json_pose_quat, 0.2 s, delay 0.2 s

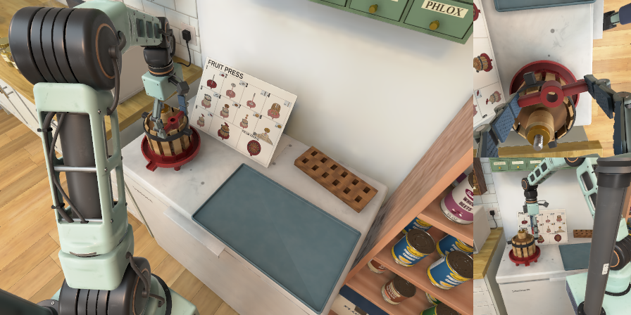R 475 250 225, 0 0 -100, -100 -6 0, 104. Base. Camera 27 -236 815, 55 32 -77, 51 -86 1
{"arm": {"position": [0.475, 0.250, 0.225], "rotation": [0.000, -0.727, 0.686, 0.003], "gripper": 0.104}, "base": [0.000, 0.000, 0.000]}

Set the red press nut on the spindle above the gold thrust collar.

{"arm": {"position": [0.502, 0.318, 0.277], "rotation": [0.001, -0.768, 0.641, 0.004], "gripper": 0.094}}
